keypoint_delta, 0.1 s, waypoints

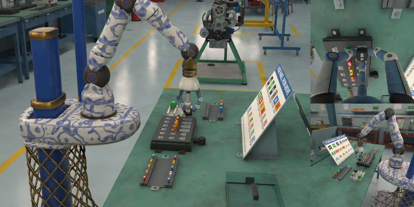R 140 620 1771, 0 100 1, 76 0 -65, 27, tips 0 -23 146, 19 11 146, -17 9 145. Base. Camera 705, 0 32 95, 100 1 0

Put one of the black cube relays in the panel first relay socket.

R499507497513500491490499510t500506498i492493496m505498499 B500500500
